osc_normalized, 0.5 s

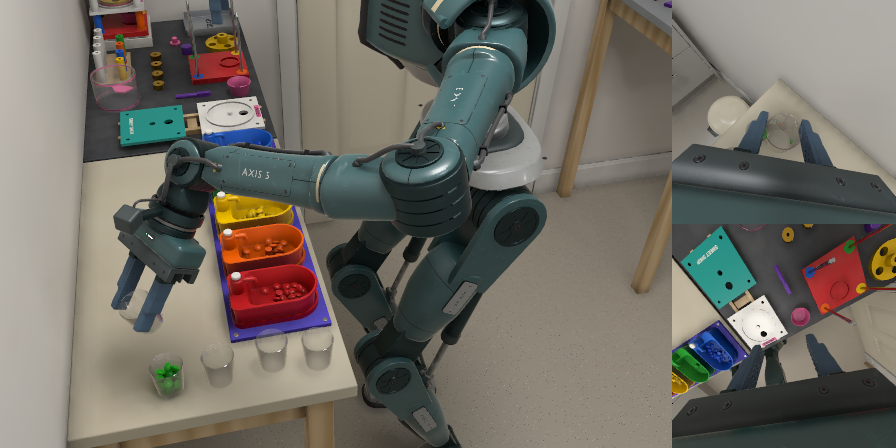R 354 -378 209, 0 0 -100, -30 -95 0, 60. L 557 356 127, 52 29 -81, 50 -87 1, 44. Base. Camera 456 1056 801, -18 -76 -63, -97 23 0

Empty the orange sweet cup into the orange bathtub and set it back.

[0.000, 0.000, 0.000, 0.000, 0.000, 0.000, -0.09, 0.302, 0.257, -0.367, 0.242, -0.394, 0.002, 0.25, 0.000, 0.000, 0.000]
